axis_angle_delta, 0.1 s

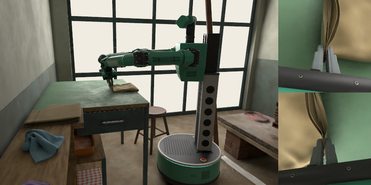R 740 -13 871, -29 24 -93, 92 33 -20, 6. L 688 118 872, -7 -40 -91, -92 -32 21, 7. Base. Camera 348 1745 1225, 7 -97 -25, -100 -7 1

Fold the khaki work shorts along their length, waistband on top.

right position: 0.1 0.1 -0.1
left position: 0.0 0.0 -0.2; rotation: 0.83 -0.56 -0.02 0.3; gripper: 0.7
base: 0.0 0.0 0.0
